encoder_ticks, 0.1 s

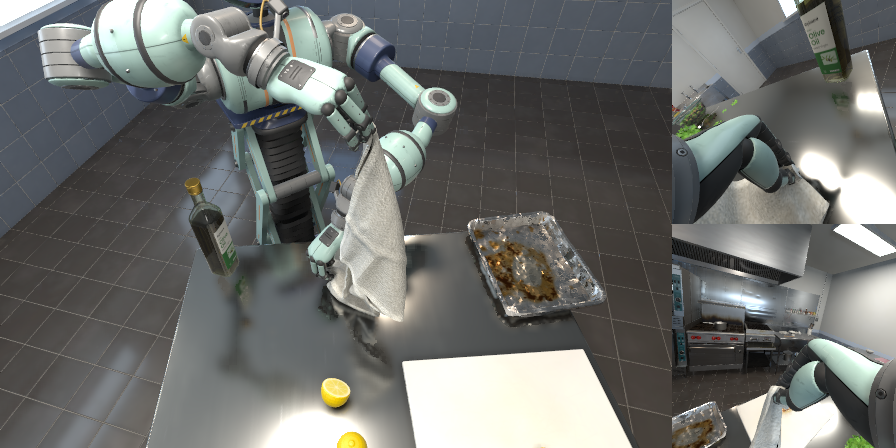R joints -47 145 69 81 111 -39 43, 662 -84 517, 21 52 -83, 93 16 34, 0, tips 16 39 125, 22 50 126, 6 48 126, -12 47 122. L joints 76 16 -91 88 79 -48 -6, 511 -103 46, 0 1 -100, -21 98 1, 1, tips 15 -33 125, 22 -48 125, 4 -50 125, -13 -48 122. Torso joints 479. Camera 1081 -341 842, -62 30 -72, 48 87 -5
1518,3698,2834,2972,3317,1609,2535,0,16,39,125,22,50,126,6,48,126,-12,47,122,2911,2226,1011,3051,2950,1501,1979,1,15,-33,125,22,-48,125,4,-50,125,-13,-48,122,479

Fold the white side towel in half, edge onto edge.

1519,3699,2833,2972,3316,1609,2537,0,20,74,106,18,30,115,6,37,119,-12,47,122,2917,2277,1027,3119,2934,1508,2018,0,20,-69,108,18,-29,116,5,-40,120,-13,-48,122,479
